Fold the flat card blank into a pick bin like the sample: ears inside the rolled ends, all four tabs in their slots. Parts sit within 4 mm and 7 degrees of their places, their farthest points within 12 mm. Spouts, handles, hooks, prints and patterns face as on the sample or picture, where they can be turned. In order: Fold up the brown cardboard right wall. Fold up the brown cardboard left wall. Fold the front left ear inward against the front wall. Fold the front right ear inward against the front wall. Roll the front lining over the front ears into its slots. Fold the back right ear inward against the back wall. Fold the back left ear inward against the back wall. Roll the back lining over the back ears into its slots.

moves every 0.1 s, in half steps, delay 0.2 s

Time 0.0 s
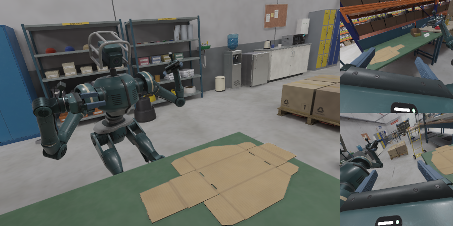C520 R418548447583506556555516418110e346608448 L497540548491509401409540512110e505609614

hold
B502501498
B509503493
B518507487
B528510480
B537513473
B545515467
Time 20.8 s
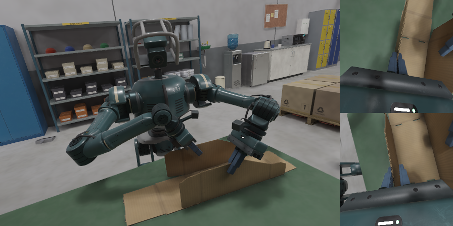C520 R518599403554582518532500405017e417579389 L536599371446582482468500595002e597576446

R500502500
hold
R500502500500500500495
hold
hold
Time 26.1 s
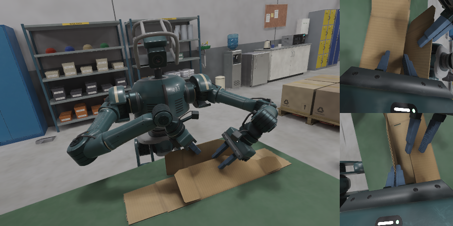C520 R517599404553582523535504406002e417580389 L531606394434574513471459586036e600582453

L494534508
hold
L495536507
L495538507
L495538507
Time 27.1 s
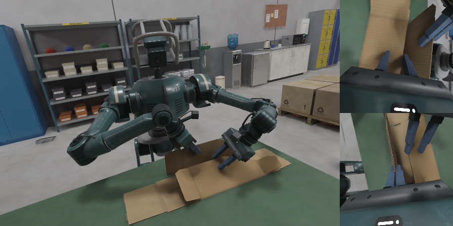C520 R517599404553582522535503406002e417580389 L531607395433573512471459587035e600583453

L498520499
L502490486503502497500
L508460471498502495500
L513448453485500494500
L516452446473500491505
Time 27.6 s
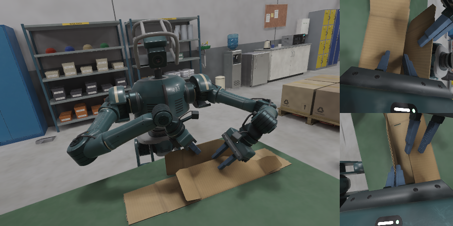C520 R517599404553582522534503406002e417580389 L532606394434574514471458586034e599582452

L519472441466500488500
L520488439462500486505
L523504436462500486500
L524512434464500487500
L516510457477500492500
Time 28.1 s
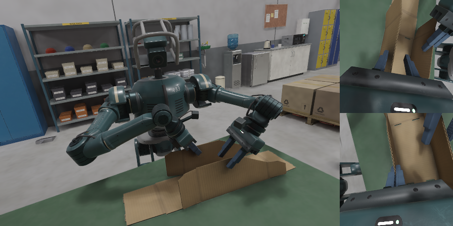C520 R518599403554582519532501405002e417579389 L536597380441581496469482593044e598576447

L507504483
L501502498
hold
hold
hold
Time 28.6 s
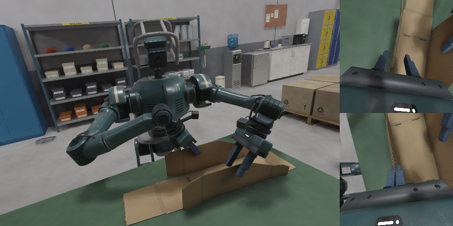C520 R518599403554582518532500405002e417579389 L539598371445582482469500595044e597576446

hold
L499502502
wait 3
L537474505500500500492
L574450510498500499485
L596454510496498498500
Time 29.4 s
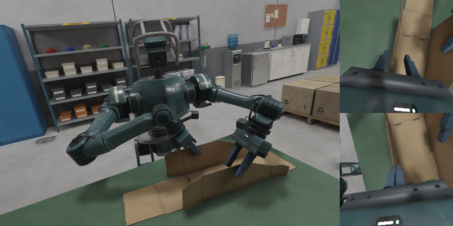C520 R518599403554582518532500405002e417579389 L539598371445582482469500595044e597576447

L596482508493500497491e527484538
L599510503489500495500e527498544
L600532501484500496496e525508543
L592550498484500496500
L575558497487500495500
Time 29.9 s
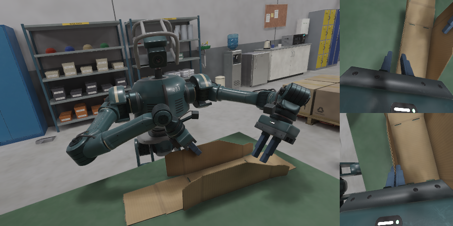C520 R518599403554582518532500405002e417579389 L562592373447582478468506595024e604572455

L547572496
L526580500500500500503
L533566519506500502500
L550540536512500503512
L544518549517500505500
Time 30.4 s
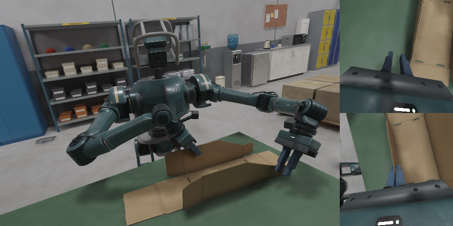C520 R518599403554582518532500405002e417579389 L579610373449581471469514594023e607579463

L522510551521500507517
L501504544516500504500
L482502532506500501516
L461500520
L443500512500500500490
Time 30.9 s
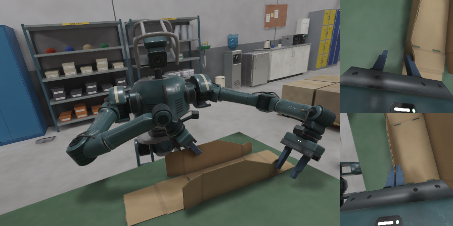C520 R518599403554582519534500406002e417579389 L585614384446582482468500595052e609579469

L433500504
L434500496499502502475
L446498488
L462500486500500500479
L474500485
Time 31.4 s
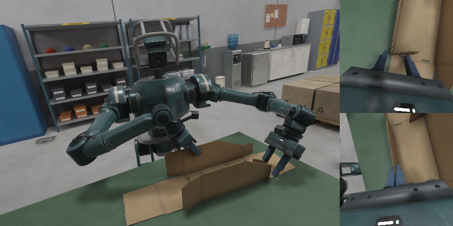C520 R518599402554582518532500405002e417579389 L572614386446582482468500595041e609580470

L480500485500500500483
L489500485
L494502489
L495502491501500503497
L497502497
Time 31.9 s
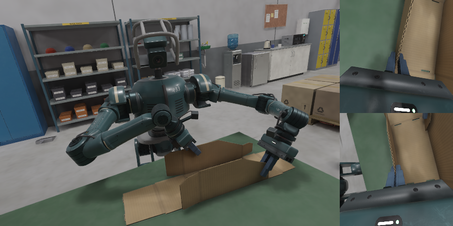C520 R517599403554582519532501405002e417579389 L566614383446582482468501595008e608581466

hold
hold
L499502506499498502512
L504500517499498502525
L515498526
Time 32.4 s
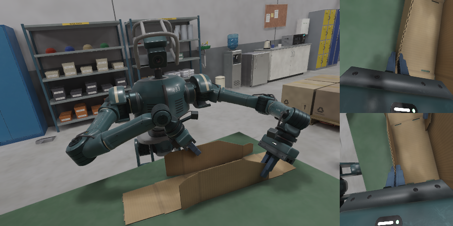C520 R517599402554582519531501405002e417579389 L566614382446582482469500595007e607581465

L524492530500500500530
L539470530500500500500
L547448527
L537434526502500501500
L513434531504500502500
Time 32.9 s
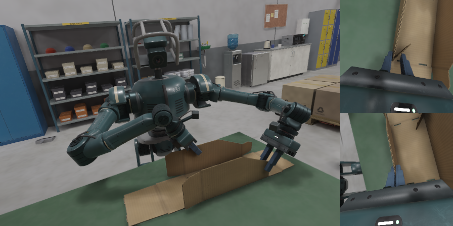C520 R518599403554582519533501406002e417579389 L573608389446582482469501595031e610578472

L485454555507500503495
R500502500 L467480582509500504490
L458496598511500505500e516478579
L454500602512500503495
L454498602512500503500
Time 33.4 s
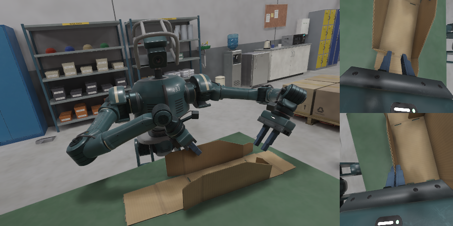C520 R518599403554582518532500405002e417579389 L571598403444582486469495595027e613574480

L456502599511500505500
L459522580509500504500
L469546557507502503500
L490564533502502501500
L516568513496500500503
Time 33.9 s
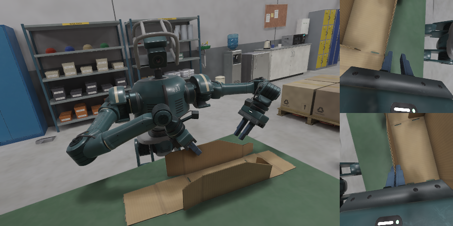C520 R518599403554582518532500405002e417579389 L559603428442581493469485594022e615567502

L545550502490500498500
L565528495485500494513
L559512484483500493500
L540506472485500494517
L519504467491500496500
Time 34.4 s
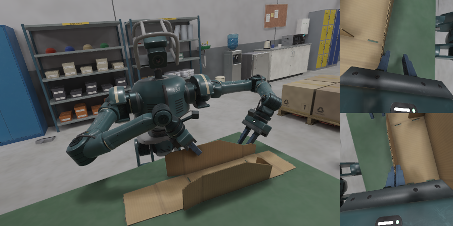C520 R518599403554582518532500405002e417579389 L568613429444582487468494595037e614565509

L500500465496500498513
L476500459
L459500452498498499487
L449500457
L447498466500500500478
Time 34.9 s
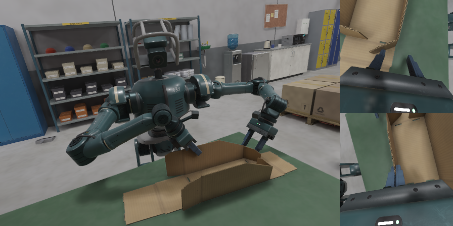C520 R518599402554582517531500405002e417579389 L569614420446582482469500595059e614568504

L454498480
L463500491499500502482
L473500497
L478500501500500500484
L485500504
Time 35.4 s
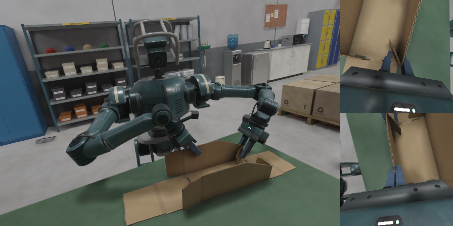C520 R518599402554582518532500405002e417579389 L557614414446582482468500595020e614573494

L491500507
hold
L495500502499502502500
hold
hold
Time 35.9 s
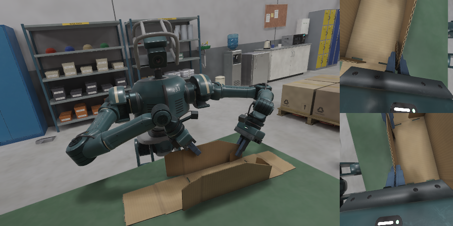C520 R517599402554582518532500405002e416579389 L555614415446582482468500595008e614574494

L502500494499502502512
L513500490499502502526
L529496488
L542490494500500500519
L551466502
L549442512
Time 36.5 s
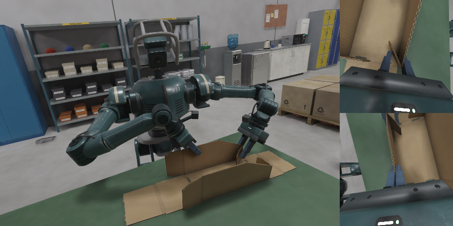C520 R518599403554582518532500405002e417579389 L559613413445582482469500595031e614574493

L540430517501494503500
L526442522504488506497
L522466529509480510500
L523490534511472515495
L524504536512468518500
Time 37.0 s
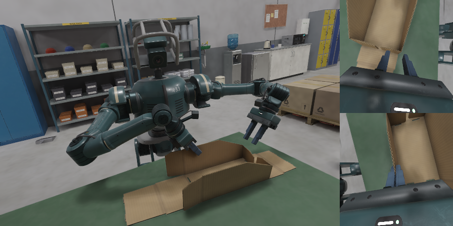C520 R518599403554582518532500405002e417579389 L569599417444581480463498593034e615569499

L523506538512466518496
L524504536512466518500
R500500500501500498500 L524504536513466516496
R498496499502500496500 L522508531510468517500
R496490498502500494500 L520512524512468518494e483480540
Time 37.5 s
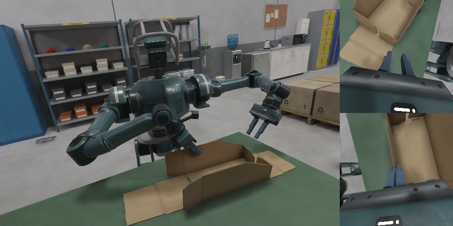C520 R518599403554582518532500405002e417579389 L575600426439574471439480577022e612560516

R494482498503500493500 L519514517511468520500
R494478498504500491500 L517516512511468520495
R494476498502500490500 L515520511511468520500
R493476497503500488500 L515520511509470519497
R493474497503500488500 L517520512509468519500
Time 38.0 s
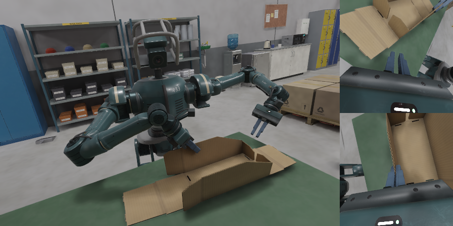C520 R516595402559578520532500405002e413580389 L581604432437566459424459550011e607553528

R493474497505500489500 L516518509511468520494
R494478498504500491500 L516518503513470521500
R496482498503500493500 L517516492513472521500
R496486498502500494500 L515512470516476524500
R496492498502500494500 L512508446518480525500
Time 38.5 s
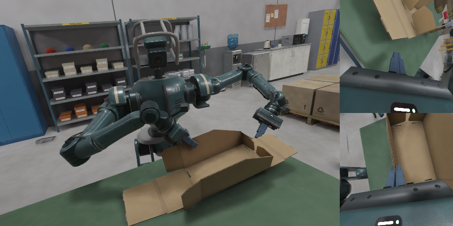C520 R515589401566572522532500405002e410580390 L585608433439559448423441523000e605550531

R498506499 L510502430519484526500
R500522500 L508498425521488526511
R504542502498500504500 L504496439525494524500
R507554503496500509500 L500496454528498521525
R513542505495500517500 L492492462530502517500
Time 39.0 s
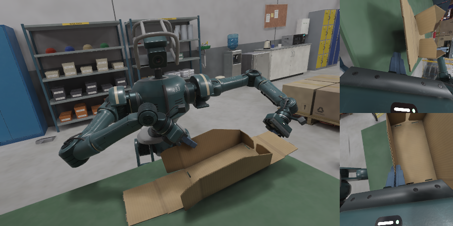C520 R514591401567571523532500405002e408582391 L587609418433555450436424503002e611558519

R515526506493500521500 L483490464529506514520
R513516505494498519500 L470488463524508510500
R508510506496496516500 L459486463521508507507
R505508504 L450490465516508504500
L451494468510508502500
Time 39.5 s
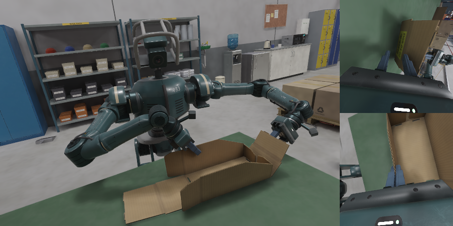C520 R518599402556581517530499405002e416580389 L582606407424556468446418484040e615571499

L467498481506504501500
hold
hold
hold
R499502502502498501500 L492498494
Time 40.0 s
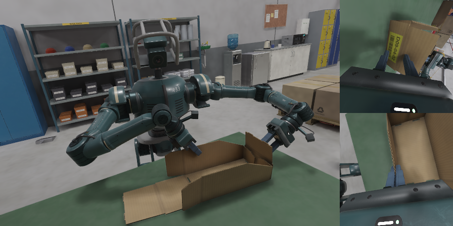C520 R518599402555582517531499405002e417580389 L575605403422557474446418482040e614574492

L485496489501500498500
L479496487501502498500
L481496490
L479496489499502497500
L477494488500502496500
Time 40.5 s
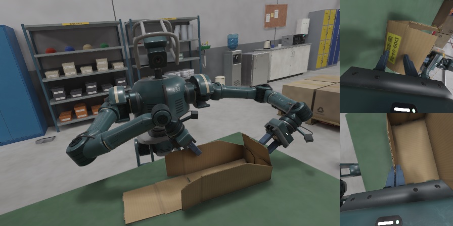C520 R518599402555582517530499405002e416580389 L572605401422558475445419482040e614574491

L477498488502502490500e500492480
L480504491507500483500
L483510493509500473500
L484516496511500468500
L488520497511500463500
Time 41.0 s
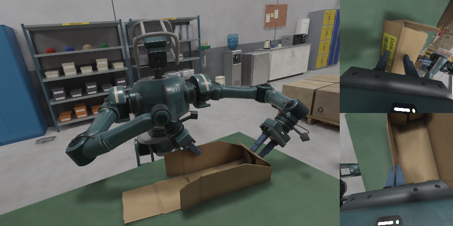C520 R517599402555582517530499405002e416580389 L568605399429566477437425480040e614573487

L491520496512500462500
L493520497514500462500
L496522498514498462500
L497524501512500462500
L497526501512500462497
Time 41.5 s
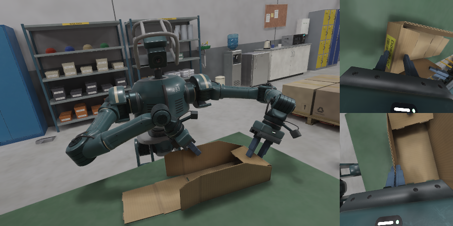C520 R517599402555582517530499405002e416580389 L566608398453587485417451474040e613571479

L498522499512500462500
L498520499514500462500
L500520500514500462500
L504516502514500462497
L506514502511500463500
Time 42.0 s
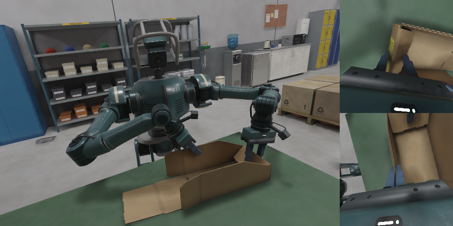C520 R517599402555582517530500405002e417580389 L566612398489599496405488470038e609569465

L507510503510500465490
L513508505509500473491
L509506504507500483490
L511506505504500491490
L513508505502500494490
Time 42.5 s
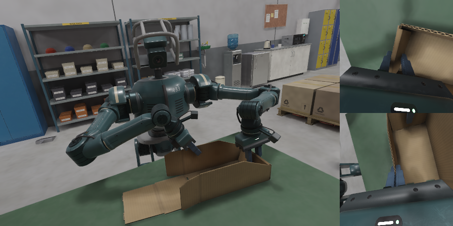C520 R517599402555582517530500405002e416580389 L568614399513599504406514470028e605567457

L513508505503500493490
L511510505504500491490
L511510505504500491490
L509512504504500491491
L507512503503500493492
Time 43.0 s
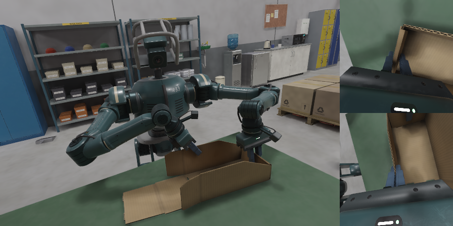C520 R518599402555582517531500405002e417580389 L569613400513599503406513470017e606567458

L504512502505500493494
R502502501 L504512502504500495494
L504512502504500495494
hold
hold
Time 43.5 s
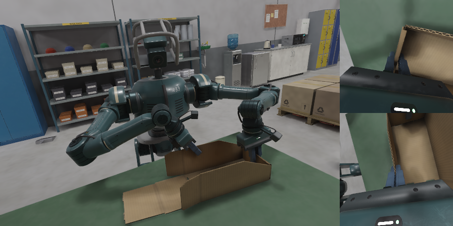C520 R517599402555582517531500405002e417580389 L570613400513599503406514470012e606567458

L506512502508500482500e491484481
L506512502509500473500e482474466
Re504500500 L507512503511500468500e477468462
L507512503512500466493e474466459
L506512502512500466492e472470458
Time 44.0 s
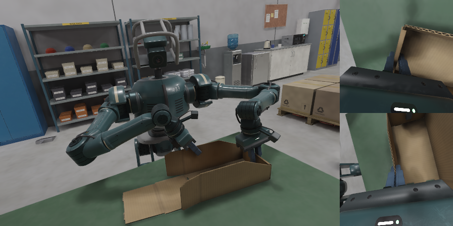C520 R517599402555582517530500405002e417580389 L570613400520598506407521470015e605564457

L506512502512500466492e469470456
L506510502511500474491
L504510502508500482490
L504510502506500485490
L504510502505500487490
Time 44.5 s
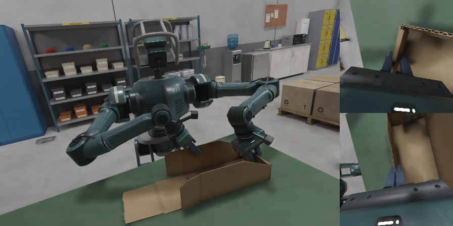C520 R517599402555582517530500405002e417580389 L571614400535593510411536472021e601557450

hold
hold
L504510502505500489512
L502506501505500493511e491488490
L498488499499500506500
L494470499493500521496
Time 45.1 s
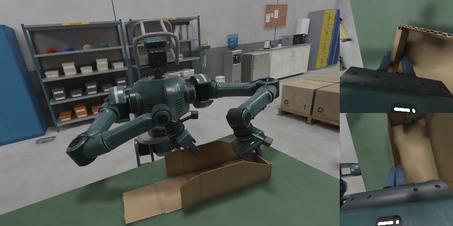C520 R518599402555582518531500405002e417580389 L571615400537592511412539472033e601557450

L490450498489502530500
L492432494489504532500
L491442490488514528500
L492460483490524519500
L490478478490532513500
